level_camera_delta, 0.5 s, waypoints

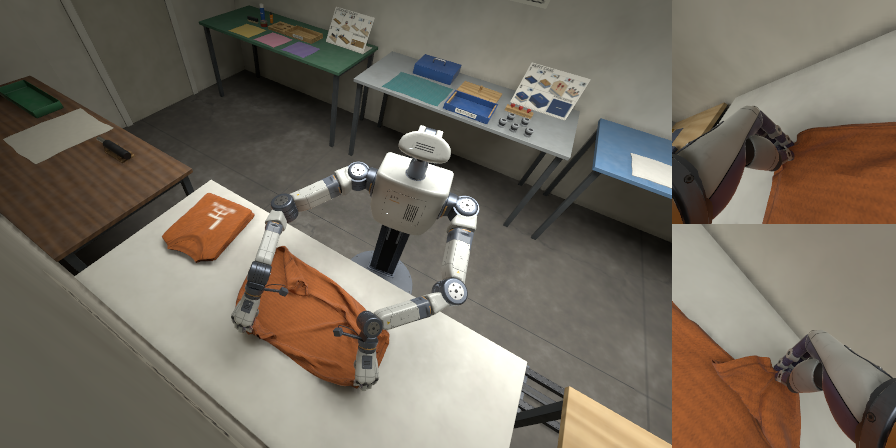R -239 1110 401, -11 99 -12, -30 -15 -94, 0, tips 15 41 125, 22 52 126, 4 50 125, -13 47 122, -28 48 109. L 152 1140 234, -4 98 -18, 0 18 98, 0, tips 14 -37 125, 22 -51 126, 3 -50 127, -12 -48 122, -27 -49 109. Base. Camera 1183, 5 77 63, 100 -7 0

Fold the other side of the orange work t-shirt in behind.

R520450530480500513500t506539477i496475487m501490494r500500500l501501500 L510485515480500513500t506457476i496523488m503514492r500499500l500499500 B500500500
